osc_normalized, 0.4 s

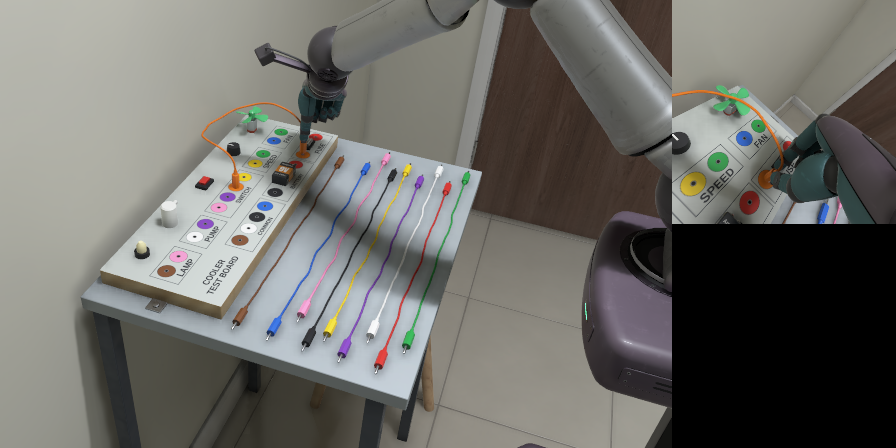R 652 -242 893, 14 4 -99, 27 -96 -1, 0, tips 15 37 125, 16 55 126, 6 44 74, -10 40 66, -22 39 60. Base. Camera 288 787 1534, 22 -76 -61, -94 -32 7

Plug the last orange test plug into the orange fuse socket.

[0.000, 0.000, 0.000, 0.000, 0.000, 0.000, 1.00, 0.005, 0.064, -0.023, 0.014, -0.074, -0.024, 0.000, -0.001, -0.019, 0.000, -0.001, -0.016, 0.005, 0.000, -0.019, 0.000, 0.000, 0.000]
